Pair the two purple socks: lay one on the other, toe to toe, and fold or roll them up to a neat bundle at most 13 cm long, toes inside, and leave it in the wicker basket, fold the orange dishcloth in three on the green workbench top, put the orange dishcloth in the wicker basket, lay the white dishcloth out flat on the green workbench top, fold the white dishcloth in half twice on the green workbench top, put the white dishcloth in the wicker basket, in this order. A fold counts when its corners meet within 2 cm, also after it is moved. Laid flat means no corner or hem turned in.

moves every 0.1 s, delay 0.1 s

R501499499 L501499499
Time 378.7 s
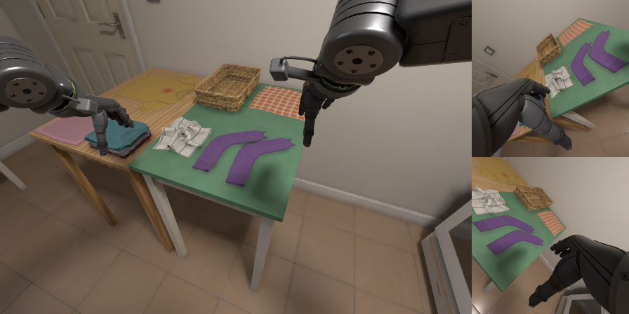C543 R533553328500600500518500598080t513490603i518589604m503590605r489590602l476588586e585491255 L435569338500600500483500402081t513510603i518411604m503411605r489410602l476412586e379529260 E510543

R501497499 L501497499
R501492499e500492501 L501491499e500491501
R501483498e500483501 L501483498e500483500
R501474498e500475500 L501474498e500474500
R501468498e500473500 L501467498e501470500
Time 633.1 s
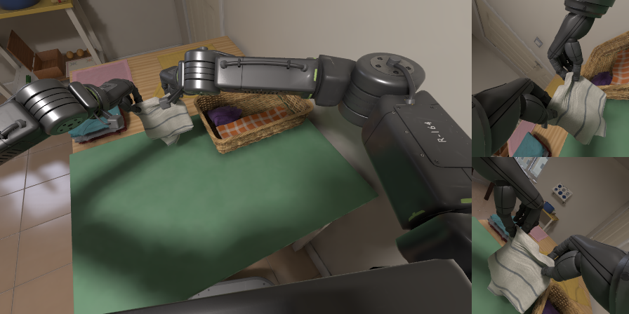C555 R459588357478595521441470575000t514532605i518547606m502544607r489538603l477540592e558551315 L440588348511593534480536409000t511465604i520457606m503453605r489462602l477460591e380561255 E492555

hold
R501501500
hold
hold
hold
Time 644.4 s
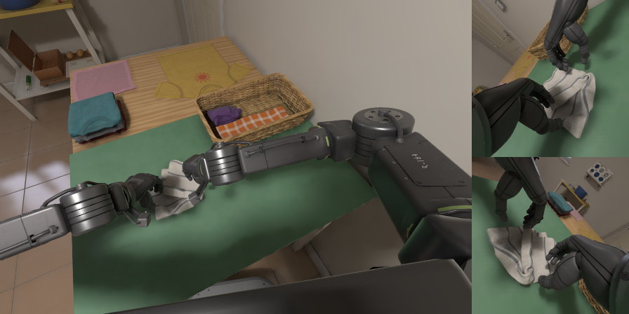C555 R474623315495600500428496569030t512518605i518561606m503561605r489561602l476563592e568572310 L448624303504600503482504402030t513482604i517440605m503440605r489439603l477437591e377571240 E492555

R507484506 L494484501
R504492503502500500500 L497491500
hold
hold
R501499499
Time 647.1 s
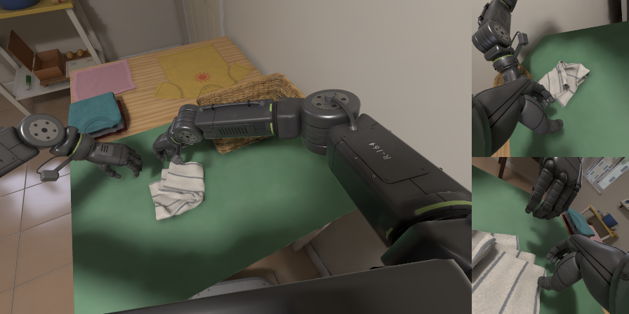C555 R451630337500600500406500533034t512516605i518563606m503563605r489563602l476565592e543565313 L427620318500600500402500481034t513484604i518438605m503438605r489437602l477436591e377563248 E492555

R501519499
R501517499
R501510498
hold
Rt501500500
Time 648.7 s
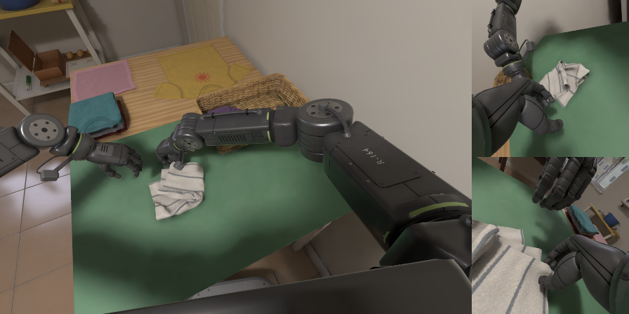C555 R450636337500600500406500533020t511518605i518550606m503552605r489552602l477554592e541569312 L427620318500600500402500481034t513484604i518438605m503438605r489437602l477436591e377563249 E492555

Rt501508500i500493499m500494500r500495500l500495500
Rt501509499i500493498m500494499r500495500l500495500
R501502500t501505499i500494498m500494499r500495500l500495500
Rt501502499m500495500r500495500l500495500
Rm500495500r500494500l500494500
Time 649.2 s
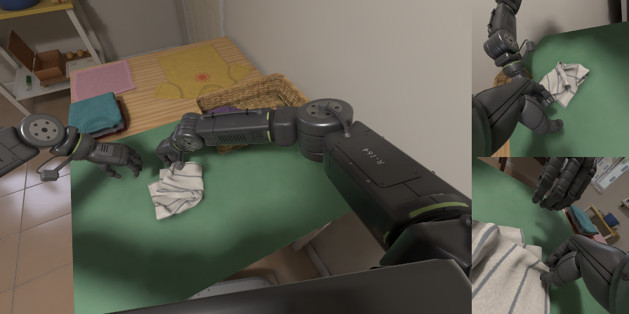C555 R450636337500600500406500533004t512525605i518539605m503544605r489545602l476546592e541569312 L427620318500600500402500481034t513484604i518438605m503438605r489437602l477436591e377563249 E492555

Rm500495500r500495500
Rt501509498m500499499
Rt502517496i499495498m500498498l501498500
R501502499t503522493i498492497m501497497
Rt502520493i498491496m501495497
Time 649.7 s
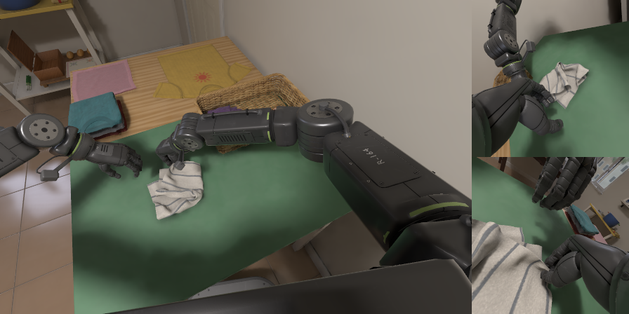C555 R450636337500600500406500533000t513527604i518539604m503541605r489538602l476540592e542569312 L427620318500600500402500481034t513484604i518438605m503438605r489437602l477436591e377563249 E492555

Rt502520493i499490495
Rt503519493
hold
Rt502519493i498489495m500493497
hold
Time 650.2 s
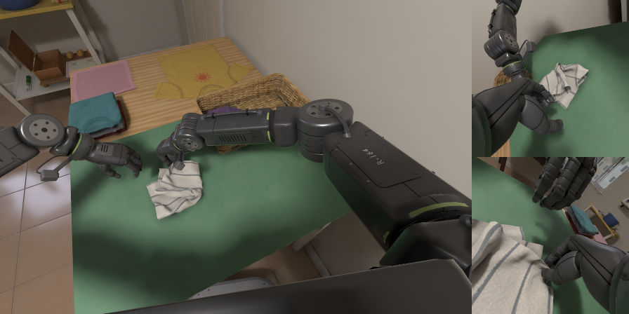C555 R450636337499600500406499533000t513530604i519539604m504542605r489538602l477539592e542569312 L427620318500600500402500481034t513484604i518438605m503438605r489437602l477436591e377563249 E492555

hold
hold
hold
R504495499
R506488497t503516494i501490496m501494497
R511481496t503515495i501491496m501495497
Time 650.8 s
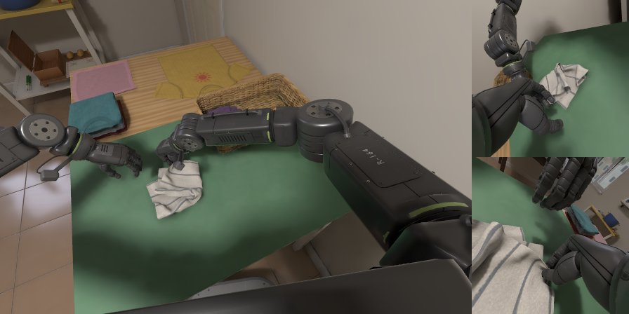C555 R450636337499600500406500533000t511529604i515540604m503541606r489538602l477539592e542569312 L427620318500600500402500481034t513484604i518438605m503438605r489437602l477436591e377563249 E492555

R515477495t503514496i501492497m501495498
R519478495t503513496
R521480495
R521482495
R519484495t502512496
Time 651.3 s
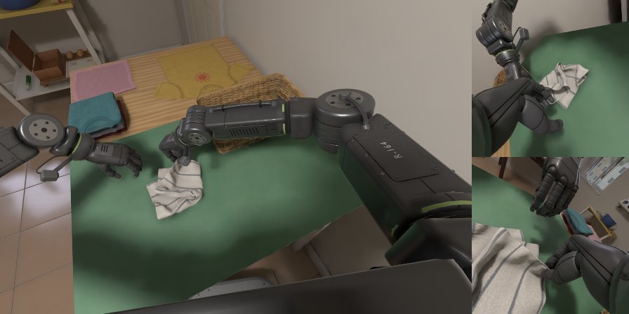C555 R456628335499600500406499533000t512529604i516539605m504541606r489538602l477539592e550565314 L427620318500600500402500481034t513484604i518438605m503438605r489437602l477436591e377563248 E492555

R513489496
Ri500493497
hold
hold
hold
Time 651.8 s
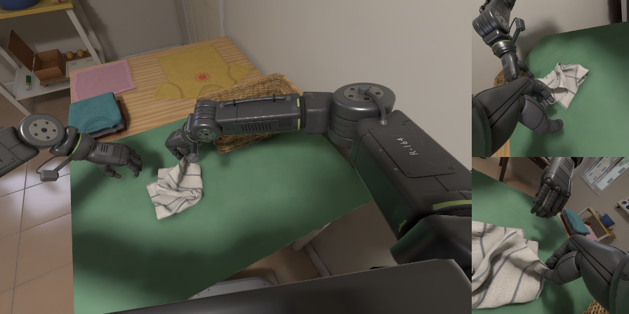C555 R461624334499600500406499533000t512529604i516539604m504541606r489538602l477539592e555563314 L427620318500600500402500481034t513484604i518438605m503438605r489437602l477436591e377563248 E492555

hold
R510494495501502502500m500496498 L508502507500507501500
R519490491502505503500 L514506514500513503500
R527486488502507505500 L519509521500519504500
R530485487502507506500e537498495 L521509524500520505500
R529485487502507506500 L520509523500520504500
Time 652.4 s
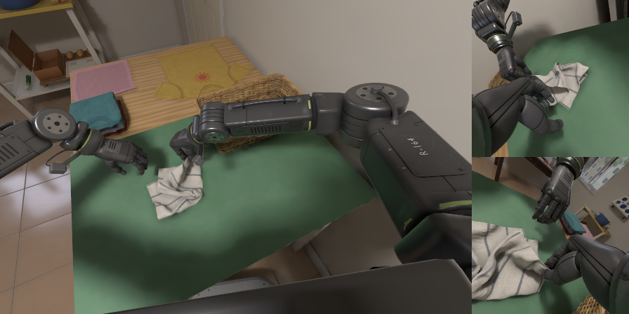C555 R466621332496600502407496537000t512529604i516539604m504541606r489538602l477539592e562562314 L430622322498600500400498493034t513484604i518438605m503438605r489437602l477436591e381565255 E492555

R525487488502506504500 L518507520500518504500e525504538
R516491491501504503500 L513505513501513503500e517500525
hold
hold
hold
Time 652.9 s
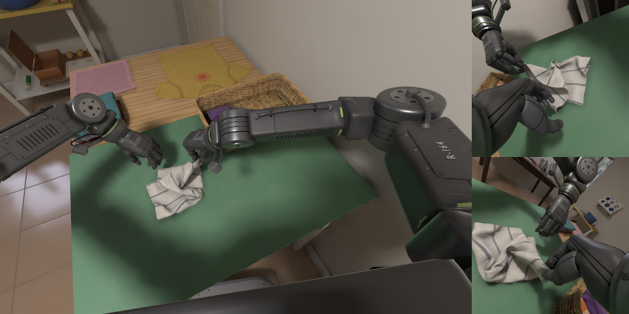C555 R474616328490599505411489544000t512529604i516539604m504541606r489538602l477539592e573562311 L436625329493600501402493516034t513484604i518438605m503438605r489437602l477436591e388567268 E492555

L500500499500500500500
hold
hold
L501499499
R501499499
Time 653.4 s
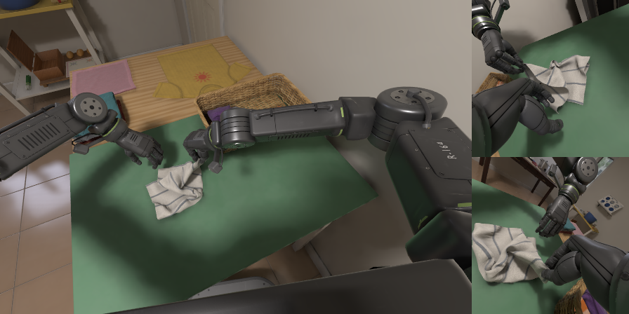C555 R474616328490599505411489544000t512529604i516539604m504541606r489538602l477539592e573562311 L436625330493600501402493516034t513484604i518438605m503438605r489437602l477436591e389567268 E492555

hold
L501499499500499500500
L506501500500494499500
L512504501500489498500
L517506502500484497500
L520506503500482497500
L520506503500481497500
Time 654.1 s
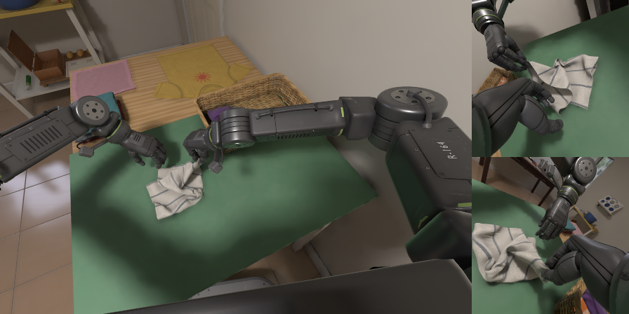C555 R474616328490599505411489544000t512529604i516539604m504541606r489538602l477539592e573562311 L439626330495600500400495506034t513484604i518438605m503438605r489437602l477436591e389568268 E492555

L520506503501481496500
L520507503501481496500
L519507502501482496500
L514504501
L508502500500493499500
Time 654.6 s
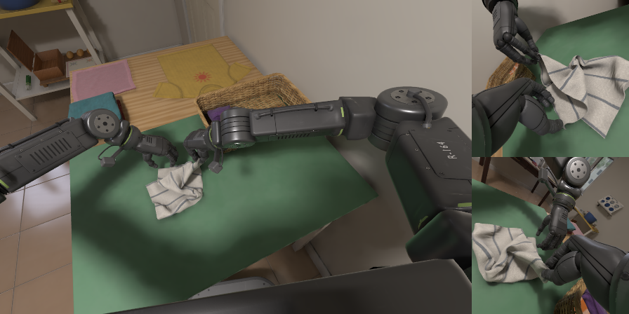C555 R474616328490599505411489544000t512529604i516539604m504541606r489538602l477539592e573562311 L447629332500600500402499478034t513484604i518438605m503438605r489437602l477436591e389571266 E492555

hold
L501500499500499500500
hold
hold
L500507498501495500500
L500514498501490500500
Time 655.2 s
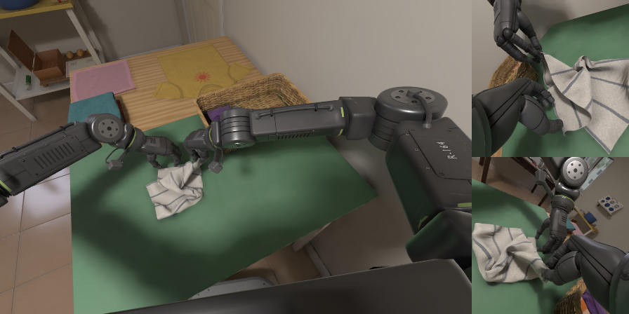C555 R474616328490599505411489544000t512529604i516539604m504541606r489538602l477539592e573562311 L449630332501600500404501473034t513484604i518438605m503438605r489437602l477436591e389571266 E492555

L500518497500489500500e499504496
L501516497500492500500e500503498
L502511497
hold
hold
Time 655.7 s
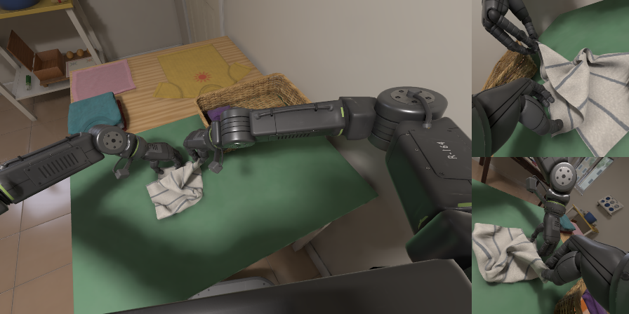C555 R474616328490599505411489544000t512529604i516539604m504541606r489538602l477539592e573562311 L449636331501600500408501462034t512484604i517438605m503438605r489437602l477436591e388572264 E492555

Li500499501
hold
Lt501499501i501498501
Lt501495500i501504500m500505500r501504500l500506500
hold
Lt500494500i500505500r500504500
Li500505500m500505500r500504500l500505500
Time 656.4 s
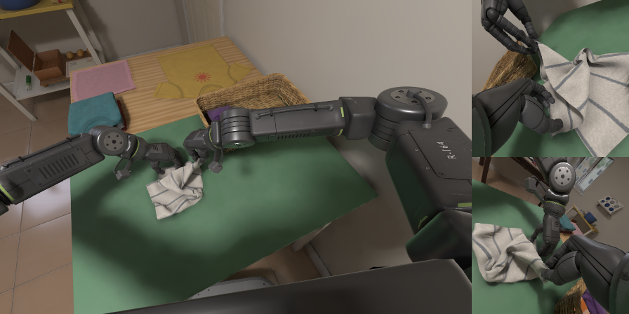C555 R474616328490599505411489544000t512529604i516539604m504541606r489538602l477539592e573562311 L449636332501600501408501461029t513482604i518440605m503441605r490440602l477440592e388573265 E492555

Lt500496500i500505500m500505500r500504500l500505500
L500503499t500495500i500505500m500505500r500504500l500505500
Lt500495500i500505500m500505500r500504500l500505500
Lt500495500i500505500m500505500r500504500l500505500
L499502499t500495500i500506500m500505500r500504500l500505500
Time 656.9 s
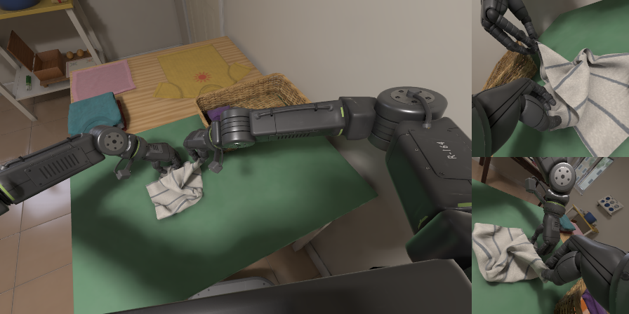C555 R474616328490599505411489544000t512529604i516539604m504541606r489538602l477539592e573562311 L450636332501600501408501462017t512476605i518445606m503448605r490446602l477447592e388573265 E492555

Lt500495500i500506500m500505500r500504500l500505500
L499503498t500495500i500506500m500505500r500504500l500505500
Lt500495500i500507500m500505500r500504500l500505500
Lt500494500i500507500m500505500r500504500l501505500
L499502498t500494500i500502499m500506500r500504500l501505500
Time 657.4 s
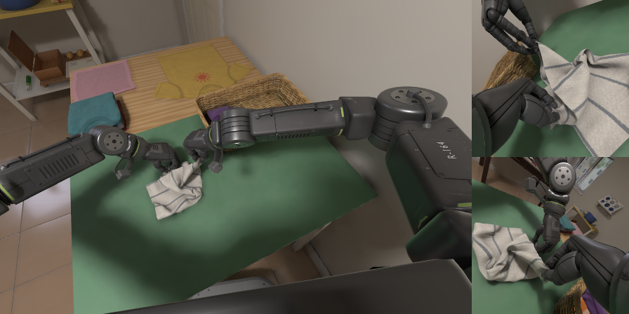C555 R474616328490599505411489544000t512529604i516539604m504541606r489538602l477539592e573562311 L450636332501600501408501461004t512470605i518452606m503455605r490452602l476454592e388573265 E492555

Lt500493500i499501499m500506500r500504500l501504500
L499503499t501492499i499499499r500504500l500503500
Lt502488496i499509497m501504498r500507500
L499503499t503480493i499513495m501507497
Lt503474489i499516493m502508495
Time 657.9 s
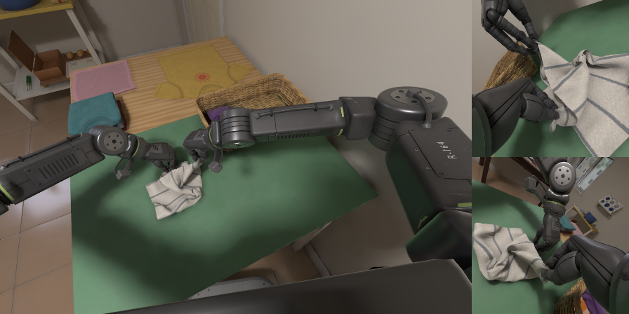C555 R474616328490599505411489544000t512529604i516539604m504541606r489538602l477539592e573562311 L449636332501600501408501462000t512468606i517456606m502459607r489458602l477460592e388573265 E492555

L500502499
hold
hold
hold
L498494499t502477491i499514494m498509496
L495486500500499500500t502479492i499513495m498508496
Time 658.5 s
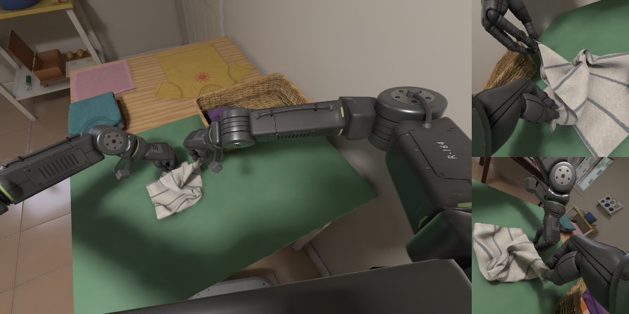C555 R474616328490599505411489544000t512529604i516539604m504541606r489538602l477539592e573562311 L449636332501600501408501462000t512468606i518457606m505458607r490462602l477460592e388572265 E492555

L488478502500494500500t502480493
L484475503500489501500t503481493i501512495
L481477504499485501500t502483494m502506497
L481480504499485501500i495508496
L487486503
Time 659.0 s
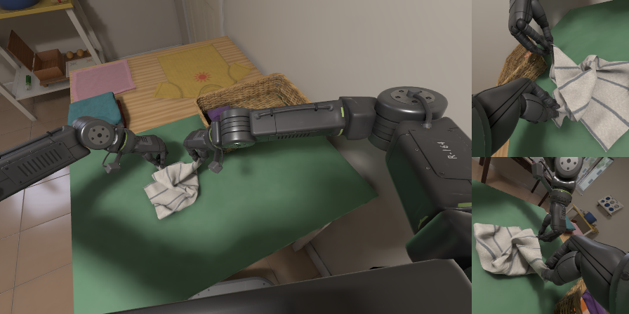C555 R474616328490599505411489544000t512529604i516539604m504541606r489538602l477539592e573562311 L444627333500600500413500450000t512466605i521459605m502459606r490462602l477460592e385568262 E492555

L493493501500495500500t502485495i496509496
hold
hold
hold
hold
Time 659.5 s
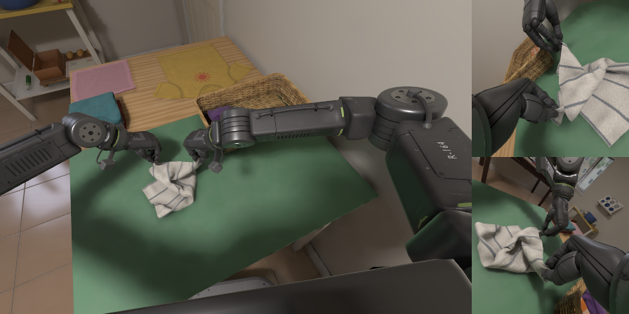C555 R474616328490599505411489544000t512529604i516539604m504541606r489538602l477539592e573562311 L441625333500600500417500445000t511465605i518457606m502458607r490462602l477460592e383567260 E492555

Lt502486495
Lm501506497
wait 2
R498493503501501500500 L495491498501492499500
R496486507501503501500t502512497 L488483497502485498500
R493481510501504502500t502511497 L483477496503479498500i499510496
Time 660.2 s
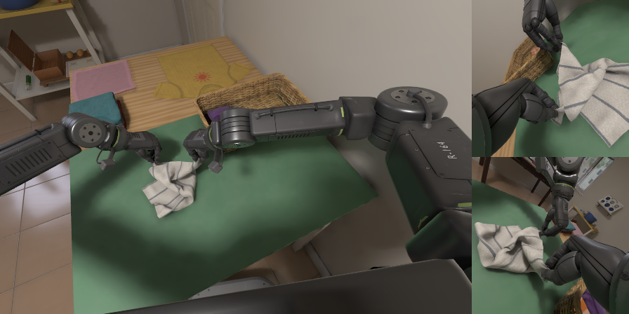C555 R474616328490599505411489544000t512529604i516539604m504541606r489538602l477539592e573562311 L440625333500600500418500443000t511465605i518457606m502458607r490462602l477460592e383566259 E492555

R492479511501504503500i500494498 L481476495504478498500t502487495
R492479511502504503500 L481476496504477498500
R492479512502504502500 L481476497504477497500
R492479512502504502500 L482475498503477497500t502487496
R491479513502504502500 L481475498503478497500
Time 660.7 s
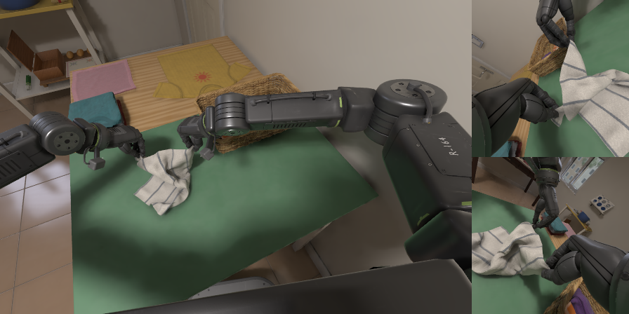C555 R471608333488599507414486549000t512529605i517540605m504541606r489538602l477539592e571559312 L433615332503600505440506420000t512466605i519457606m502459606r490462602l477460592e377561250 E492555

R490478515502505503500 L480474500504478498500
R488476518503506504500e488490504 L479473501506478498500
R486475521503507505500 L478471503507478498500
R484473523504508505500 L477469505507478499500
R483473526504508505500 L476468507508478499500
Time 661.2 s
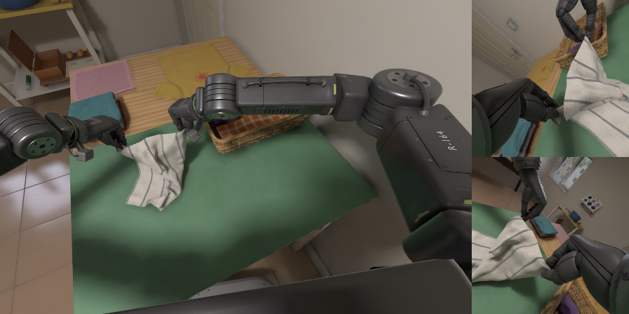C555 R465599341484598511418481555000t512529605i517540605m504541606r489538602l477539592e567555314 L424604333503599513469514406000t512466605i519457606m502459607r490462602l477460592e374557242 E492555

R482473527505508506500 L475467509508478499500
R481473528505508506500 L476467510509478499500
R481472527505508506500 L476467511508479499500e499492500
R482472527505508506500 L476467512509479500500
R482470528505508506500 L476466513509480500500
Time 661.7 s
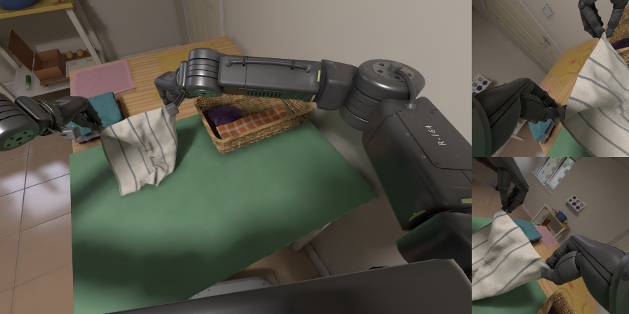C555 R457587353479596519427471562000t512529605i517540605m504541606r489538602l477539592e558553315 L413591337499597525500525403000t512466606i519457606m502459607r490462602l477460592e373554239 E492555

R481469531506507506500 L476463516510482501500
R481467532507506506500e474488500 L476461519511485502500
R482467531507505506500e475488499 L478462520511488503500
R484470528507504506500e475489499 L480465519510490503500
R486474523506503506500 L483470517508492503500
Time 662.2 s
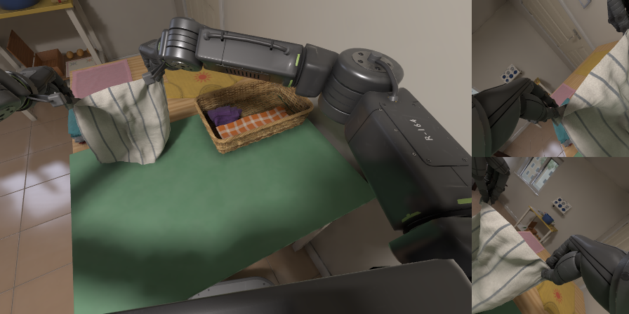C555 R449574366473592529436461566000t512529605i517540605m504541606r489538602l477539592e548548316 L402575345491592537523538411000t512466606i519457606m502459607r490462602l477460592e374552242 E492555

R489478519505503505500 L487475514507493502500
R494486512 L492484509
hold
R500497500 L500496500501499501500
hold
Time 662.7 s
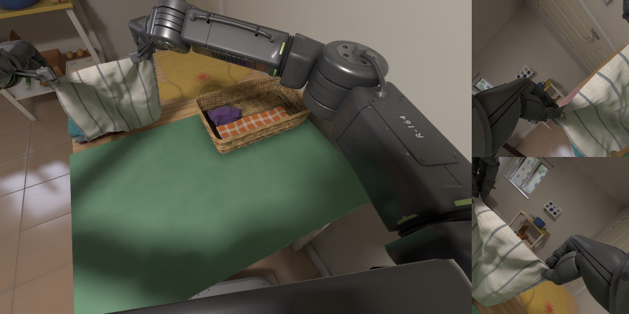C555 R444567374469589535441453566000t512529605i517540605m504541606r489538602l477539592e542546315 L396566351485589544530546417000t512466606i519457606m502459607r490462602l477460592e375552245 E492555

hold
hold
hold
hold
hold
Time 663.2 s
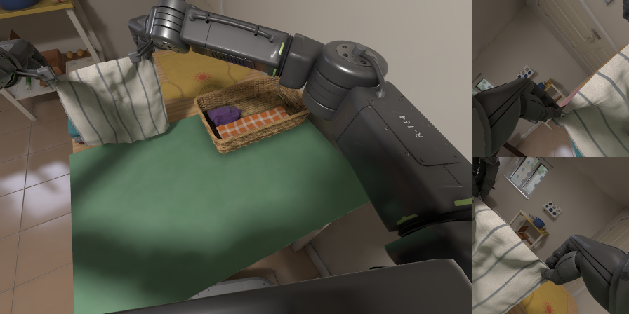C555 R444566374469588535441453566000t512529605i517540605m504541606r489538602l477539592e541546315 L396566351484588544530547417000t512466606i519457606m502459607r490462602l477460592e375552246 E492555

hold
R502499499
hold
hold
hold
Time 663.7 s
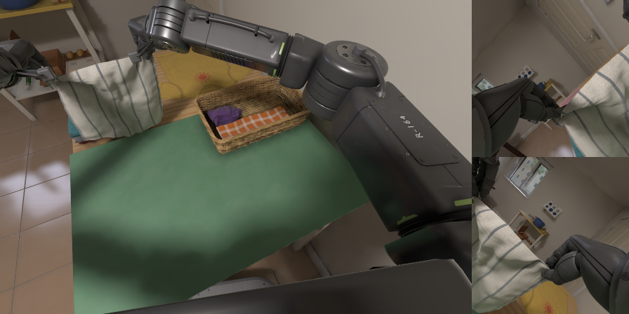C555 R444566374469588535441453566000t512529605i517540605m504541606r489538602l477539592e541546315 L396566351484588544530547417000t512466606i519457606m502459606r490462602l477460592e375552246 E492555

hold
hold
hold
hold
hold
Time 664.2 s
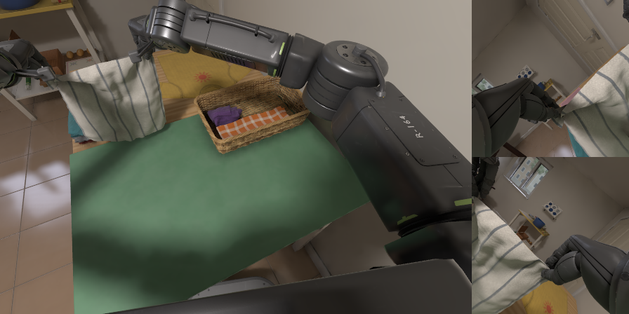C555 R444566374469588535441453566000t512529605i517540605m504541606r489538602l477539592e541546315 L396566351484588544530547417000t512466606i519457606m502459606r490462602l477460592e375552246 E492555

hold
hold
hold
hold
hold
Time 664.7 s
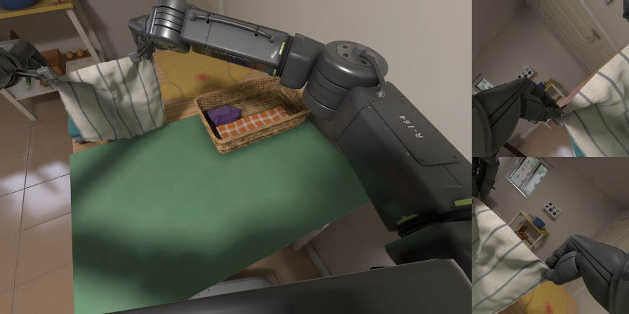C555 R444566374469588535441453566000t512529605i517540605m504541606r489538602l477539592e541546315 L396566351484588544530547417000t512466606i519457606m502459606r490462602l477460592e375552246 E492555

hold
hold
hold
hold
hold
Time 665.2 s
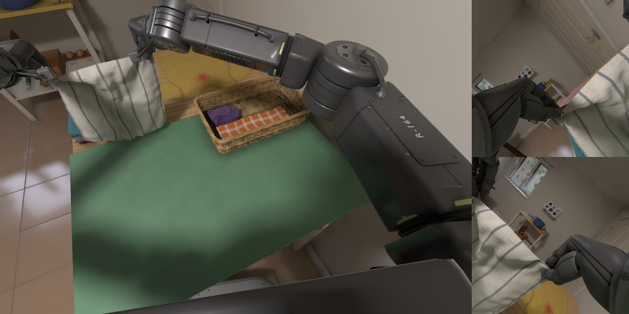C555 R444566374469588535441453566000t512529605i517540605m504541606r489538602l477539592e541546315 L396566351484588544530547417000t512466606i519457606m502459606r490462602l477460592e375552246 E492555

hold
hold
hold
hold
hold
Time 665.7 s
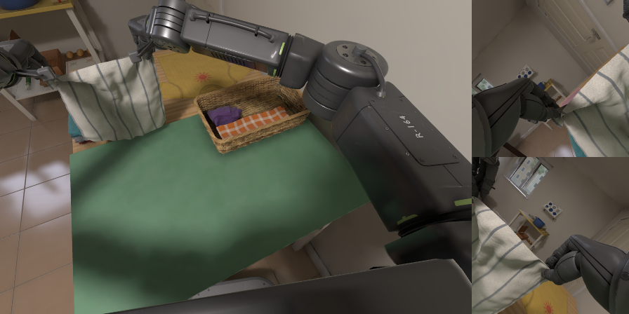C555 R444566374469588535441453566000t512529605i517540605m504541606r489538602l477539592e541546315 L396566351484588544530547417000t512466606i519457606m502459606r490462602l477460592e375552246 E492555

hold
R503510501498499498500 L498515501497502499500
R505522502496498496500 L496530500494503498500
R509534494493498494500 L499542493490504497500
R513540483492498493500 L505544483488504496500
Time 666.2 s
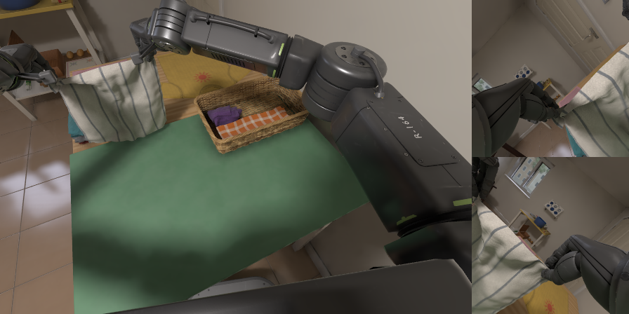C555 R444569375470590533440455566000t512529605i517540605m504541606r489538602l477539592e541547315 L395570351485590542529544415000t512466606i519457606m502459607r490462602l477460592e375553246 E492555

R517540472491499492500e516512501 L511542473487503496500
R520539465492498492500e518510502 L515538466486502496500
R521538462492498492500 L517537464486502496500
R520538461492499492500 L517536464485502496500
R520539462491499492500 L517537465485502496500
